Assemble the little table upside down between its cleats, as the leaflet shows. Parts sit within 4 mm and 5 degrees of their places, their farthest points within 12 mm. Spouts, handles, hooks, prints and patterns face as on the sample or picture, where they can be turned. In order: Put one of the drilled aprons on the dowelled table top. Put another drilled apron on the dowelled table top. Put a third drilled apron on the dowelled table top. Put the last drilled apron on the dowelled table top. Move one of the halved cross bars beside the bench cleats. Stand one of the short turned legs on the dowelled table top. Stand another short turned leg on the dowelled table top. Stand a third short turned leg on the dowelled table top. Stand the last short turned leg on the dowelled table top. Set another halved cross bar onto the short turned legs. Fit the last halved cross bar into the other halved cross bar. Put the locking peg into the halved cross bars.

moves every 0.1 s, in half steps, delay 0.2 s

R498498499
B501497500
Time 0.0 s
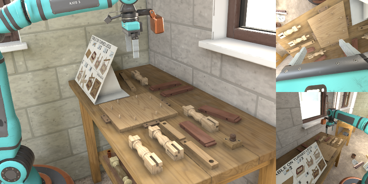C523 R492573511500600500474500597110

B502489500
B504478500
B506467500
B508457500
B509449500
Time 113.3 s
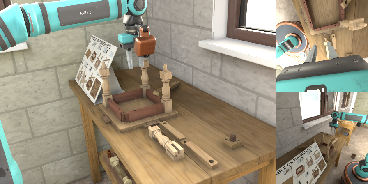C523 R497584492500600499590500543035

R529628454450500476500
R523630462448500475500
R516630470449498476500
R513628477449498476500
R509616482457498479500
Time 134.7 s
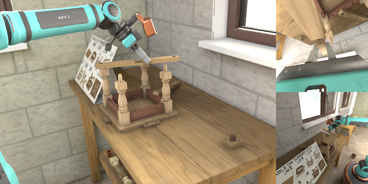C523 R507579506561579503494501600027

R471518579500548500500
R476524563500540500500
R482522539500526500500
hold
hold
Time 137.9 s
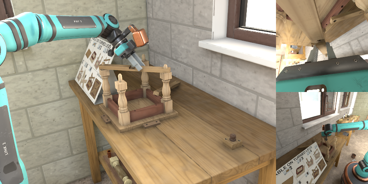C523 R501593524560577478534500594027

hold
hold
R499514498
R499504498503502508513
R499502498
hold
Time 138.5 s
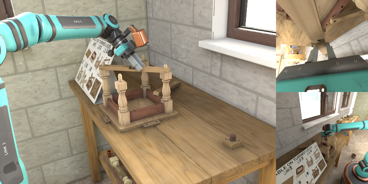C523 R501594524559578478534500594038

hold
hold
R499494498500500500500
R499496498
hold
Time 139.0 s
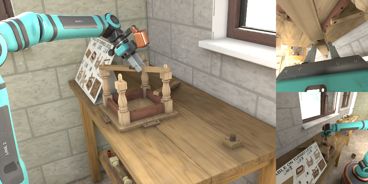C523 R501594524557579479535500594040

hold
R497470499500496500500
R501444502501492502500
R513422519501480504500
R529420541504468505508
R549436566504458505500
R561456584504452505500
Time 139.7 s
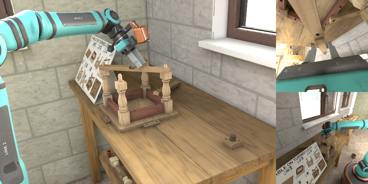C523 R501588525557580481531500595040

R570474595503450505500
R572484600503450506500
R575490602505450508500
R574496604504450508500
R574504603506450506500
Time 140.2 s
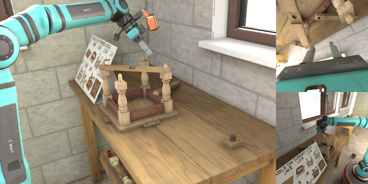C523 R513580540556583499502500600048

R573514601505450507500
R568530597505448507500
R564544592504448507500
R557564583506448506500
R548580573506450507500
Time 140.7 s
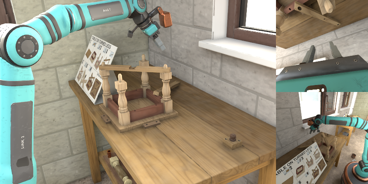C523 R527581560549585518470497595048

R539596558505450507500
R530606549505450507500
R521612538505450508500
R514616528505450506500
R507618519505450507500
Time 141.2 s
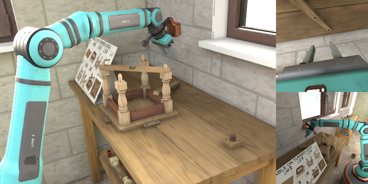C523 R537599576534587536437492578048

R502618513504452507500
R499608508504456507500
R496592505503464508500
R496562501503476505500
hold
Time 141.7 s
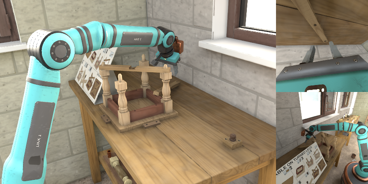C523 R538620579518587545418488556048

hold
hold
R499498498
hold
R499500498
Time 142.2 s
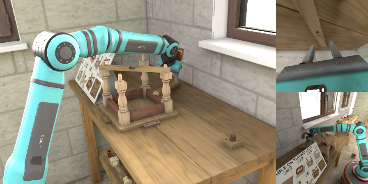C523 R538628580511587548413485547048

R496512502500498500500
R495528503
R495542503
R496548502
R497542499
R499532498
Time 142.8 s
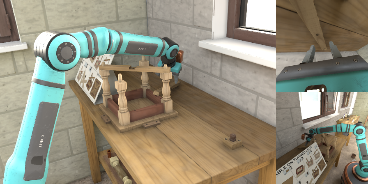C523 R537633580511587548413485546048

R499518498
hold
hold
R499498498500500500468
hold
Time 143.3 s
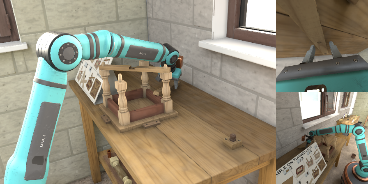C523 R537638580510587548413485546048

hold
hold
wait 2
R498468496
R498438496
R495398496
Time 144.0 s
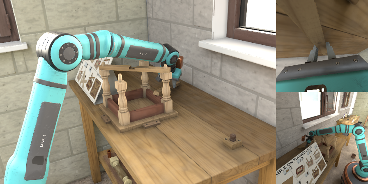C523 R537638581510587548413485546027

R494374494
R491360491
R485354485
R477354478501498497500
R470356469503496496500
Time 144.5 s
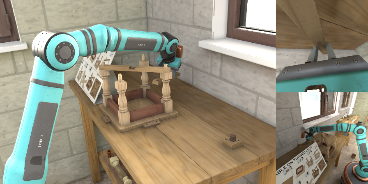C523 R537622580510587548413485546027

R460364458505494493500
R447372446508494489500
R435386434509492487500
R422402425508492485500
R414424413506492486500
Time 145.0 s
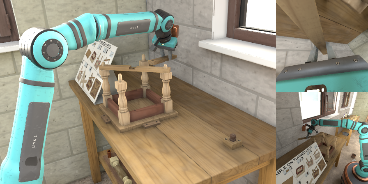C523 R530593573513585551411487544027

R406444407507492486500
R401462402508492488500
R399472398508492488500
R398482397507492486500
R398492399505492487500
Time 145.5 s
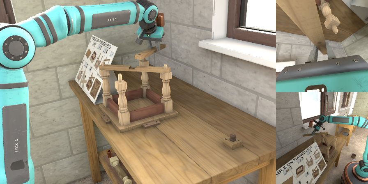C523 R513581557518581556408494538027

R412508412504492490500
R430522428503494492500
R455522453
hold
hold
